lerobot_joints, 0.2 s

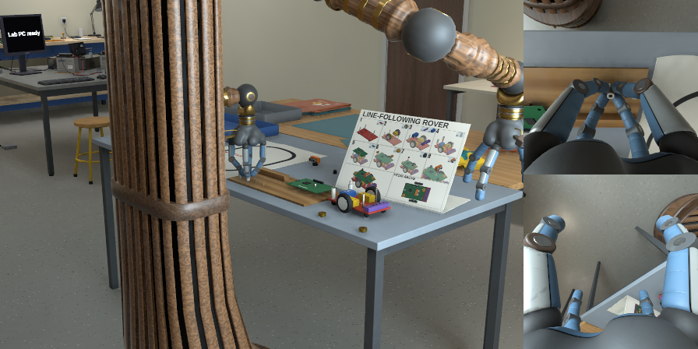R joints 90 70 -108 94 68 -75 -80, 514 -631 968, 0 0 -100, 0 100 0, 195, tips 0 -110 179, 109 0 179, 0 109 179, -109 0 179. L joints -63 -29 53 109 23 -90 -30, 430 339 821, 1 0 -100, -71 70 0, 15, tips 0 17 179, 17 0 179, 0 -17 179, -16 0 179. Torso joints 563. Base. Camera -1030 -1512 1467, 61 74 -27, 77 -64 -1
{"right_j1.pos": 90.5, "right_j2.pos": 69.9, "right_j3.pos": -107.6, "right_j4.pos": 93.9, "right_j5.pos": 68.0, "right_j6.pos": -74.9, "right_j7.pos": -80.5, "right_grip.pos": 100, "right_thumb_x.pos": 0.0, "right_thumb_y.pos": -109.6, "right_thumb_z.pos": 178.9, "right_index_x.pos": 109.4, "right_index_y.pos": 0.0, "right_index_z.pos": 179.0, "right_middle_x.pos": 0.0, "right_middle_y.pos": 109.4, "right_middle_z.pos": 179.0, "right_ring_x.pos": -109.4, "right_ring_y.pos": 0.0, "right_ring_z.pos": 179.0, "left_j1.pos": -63.2, "left_j2.pos": -28.9, "left_j3.pos": 52.7, "left_j4.pos": 109.3, "left_j5.pos": 22.5, "left_j6.pos": -90.3, "left_j7.pos": -30.1, "left_grip.pos": 7, "left_thumb_x.pos": 0.0, "left_thumb_y.pos": 17.3, "left_thumb_z.pos": 178.7, "left_index_x.pos": 17.0, "left_index_y.pos": -0.3, "left_index_z.pos": 179.1, "left_middle_x.pos": 0.1, "left_middle_y.pos": -16.9, "left_middle_z.pos": 179.5, "left_ring_x.pos": -16.4, "left_ring_y.pos": 0.1, "left_ring_z.pos": 179.4, "t1.pos": 562.6, "forward.pos": 0.0, "left.pos": 0.0, "turn_left.pos": 0.0}

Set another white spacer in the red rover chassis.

{"right_j1.pos": 90.5, "right_j2.pos": 69.9, "right_j3.pos": -107.6, "right_j4.pos": 93.9, "right_j5.pos": 68.0, "right_j6.pos": -74.9, "right_j7.pos": -80.5, "right_grip.pos": 100, "right_thumb_x.pos": 0.0, "right_thumb_y.pos": -109.6, "right_thumb_z.pos": 178.9, "right_index_x.pos": 109.4, "right_index_y.pos": 0.0, "right_index_z.pos": 179.0, "right_middle_x.pos": 0.0, "right_middle_y.pos": 109.4, "right_middle_z.pos": 179.0, "right_ring_x.pos": -109.4, "right_ring_y.pos": 0.0, "right_ring_z.pos": 179.0, "left_j1.pos": -63.2, "left_j2.pos": -28.9, "left_j3.pos": 52.7, "left_j4.pos": 109.3, "left_j5.pos": 22.5, "left_j6.pos": -90.3, "left_j7.pos": -30.1, "left_grip.pos": 0, "left_thumb_x.pos": 0.0, "left_thumb_y.pos": 12.8, "left_thumb_z.pos": 179.2, "left_index_x.pos": 13.3, "left_index_y.pos": -0.3, "left_index_z.pos": 178.9, "left_middle_x.pos": 0.1, "left_middle_y.pos": -12.5, "left_middle_z.pos": 179.2, "left_ring_x.pos": -12.5, "left_ring_y.pos": 0.1, "left_ring_z.pos": 179.2, "t1.pos": 562.6, "forward.pos": 0.1, "left.pos": 0.0, "turn_left.pos": 0.0}
